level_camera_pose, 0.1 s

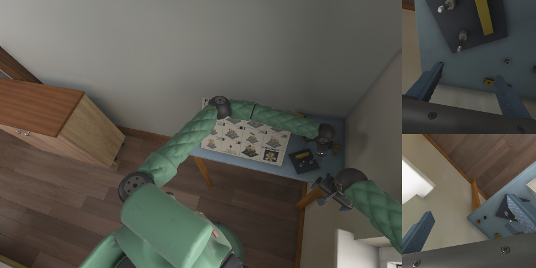R 359 946 194, 0 100 0, -68 0 74, 110. L 469 1171 474, 20 98 -7, 32 0 95, 77. Base. Camera 1296, -13 87 48, 99 15 0
R590736299500600500432500574110 L617793369520598493532500595077 B500500500

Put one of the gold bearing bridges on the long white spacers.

R590737299500600500432500574110 L628796374519598493535500594099
